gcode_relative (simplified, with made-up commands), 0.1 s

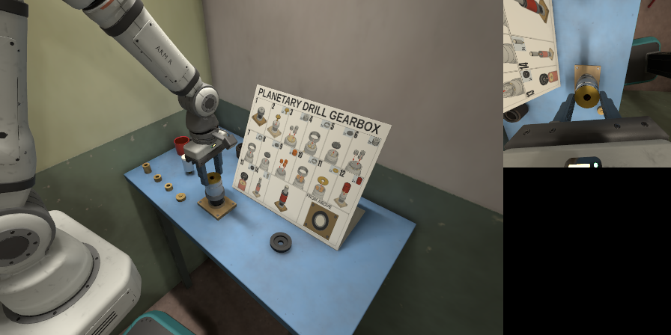R 445 -93 120, 0 0 -100, -100 8 0, 47. Base. Camera 35 -482 593, 66 42 -63, 51 -86 -3

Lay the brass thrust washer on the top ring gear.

G91 G1 X0.0 Y0.0 Z0.0 A0.0 B0.0 C0.0 S57.8
